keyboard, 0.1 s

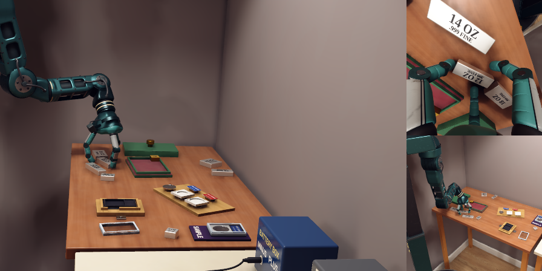R -279 514 1884, 0 100 0, -59 0 81, 72, tips 0 -50 153, 37 21 153, -35 20 153. Base. Camera 1393, 2 21 98, 100 -7 0

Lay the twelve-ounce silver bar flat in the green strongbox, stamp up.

> x6 index -2 -1 0 middle 1 -1 0
